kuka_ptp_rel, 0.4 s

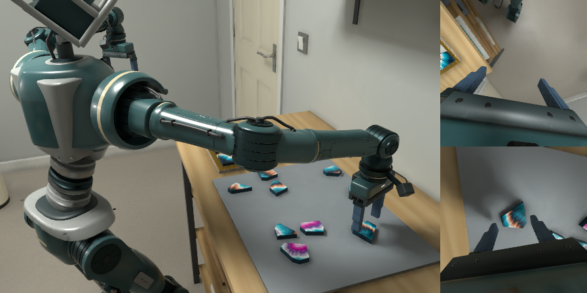R joints 76 88 -88 63 -85 79 77, 342 -679 49, 0 0 -100, -98 20 0, 69. L joints 113 63 -87 121 -69 104 -106, 354 254 258, 0 0 -100, -23 97 0, 110. Torso joints 405. Base. Camera -420 -891 619, 67 59 -45, 65 -76 -4

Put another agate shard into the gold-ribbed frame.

R: PTP_REL {A1 -0.17, A2 0.00, A3 -0.04, A4 -0.64, A5 0.44, A6 -0.16, A7 -0.31}
